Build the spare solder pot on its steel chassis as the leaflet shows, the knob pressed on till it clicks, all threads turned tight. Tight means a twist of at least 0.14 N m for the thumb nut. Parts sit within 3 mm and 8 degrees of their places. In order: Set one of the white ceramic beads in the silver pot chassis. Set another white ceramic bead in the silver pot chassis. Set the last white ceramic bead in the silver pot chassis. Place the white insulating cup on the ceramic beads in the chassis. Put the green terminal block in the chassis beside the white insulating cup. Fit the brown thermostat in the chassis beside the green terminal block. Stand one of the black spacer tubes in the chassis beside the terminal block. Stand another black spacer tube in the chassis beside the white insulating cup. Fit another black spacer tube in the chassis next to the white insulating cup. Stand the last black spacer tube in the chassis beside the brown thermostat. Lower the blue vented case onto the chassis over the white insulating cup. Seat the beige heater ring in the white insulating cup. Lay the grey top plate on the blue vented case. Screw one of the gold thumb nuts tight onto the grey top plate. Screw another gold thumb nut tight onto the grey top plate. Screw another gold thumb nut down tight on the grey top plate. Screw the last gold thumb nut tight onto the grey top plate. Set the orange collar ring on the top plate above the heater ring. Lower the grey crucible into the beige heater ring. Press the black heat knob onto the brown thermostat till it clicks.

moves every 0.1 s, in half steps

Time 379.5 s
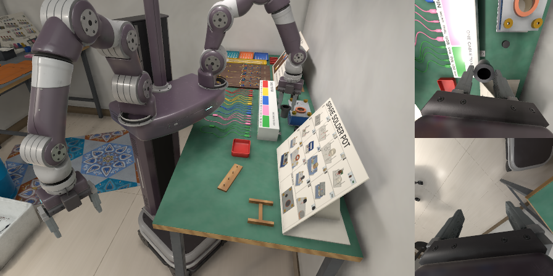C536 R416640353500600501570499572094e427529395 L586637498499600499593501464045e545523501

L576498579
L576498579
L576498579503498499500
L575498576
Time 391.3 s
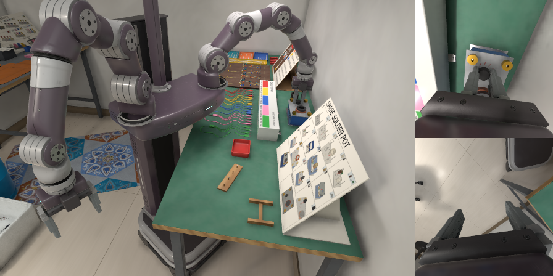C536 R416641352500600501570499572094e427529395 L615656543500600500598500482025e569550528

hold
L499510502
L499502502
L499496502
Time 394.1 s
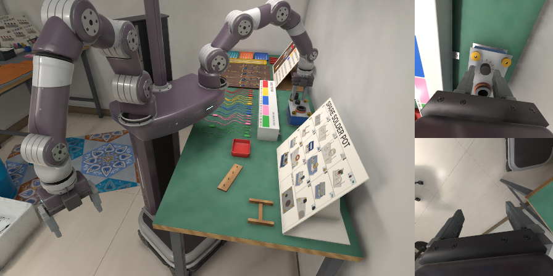C536 R416640353500600501570500572094e427529395 L613650543499600500599501486041e566544527

L454468497500468500500
L447476497500466500509
L443480497499464502500
L441482496499462502508
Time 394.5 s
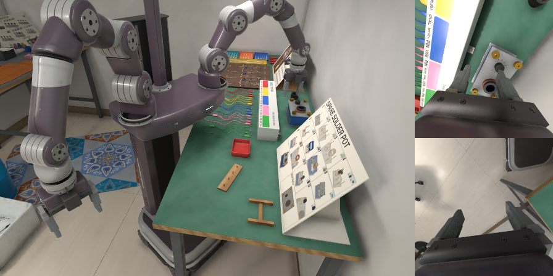C536 R416640353500600501570500572094e427529395 L603644542500600500599500511058e558536526

L442484494500462500500
L442484494499462502509
L443482497499462502500
L443482497499464502509
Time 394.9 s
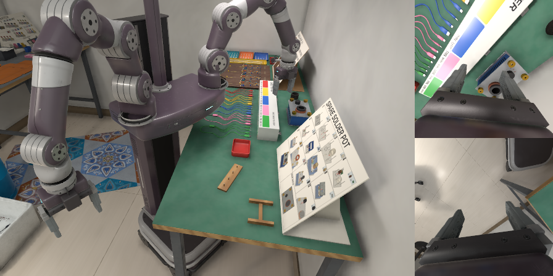C536 R416640353500600501570499572094e427529395 L590640541500600500592500539075e550529525

L442482494499464502500
L442484494499464502507
L446484496501464503500
L452484498501468503503
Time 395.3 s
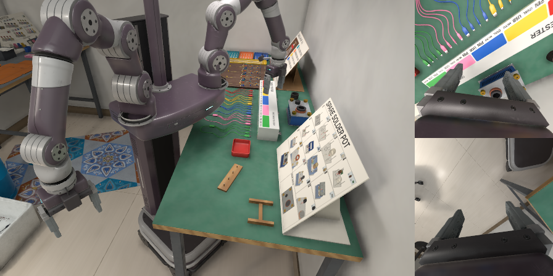C536 R416640353500600501570499572094e428529395 L578637540500600500578500562091e541523523

L463488498500476500500
L475494498500484500500
hold
L497498501
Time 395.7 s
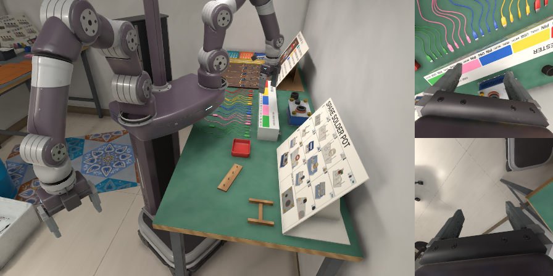C536 R416640353500600501570499572094e427529395 L573635539500600500570500572094e537521522

hold
hold
L500500500
hold
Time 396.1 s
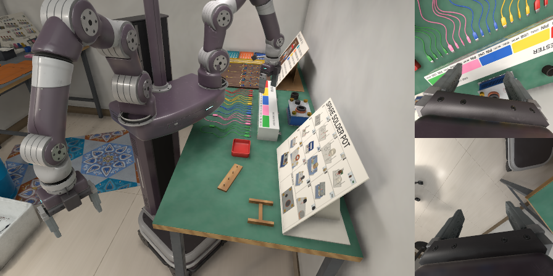C536 R416640353500600501570499572094e427529395 L573635540500600500570500572094e536521522

hold
hold
hold
hold
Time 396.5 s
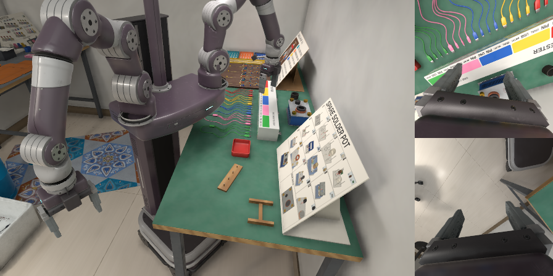C536 R416640353500600501570499572094e427529395 L573635539500600500570500572094e537521522

done
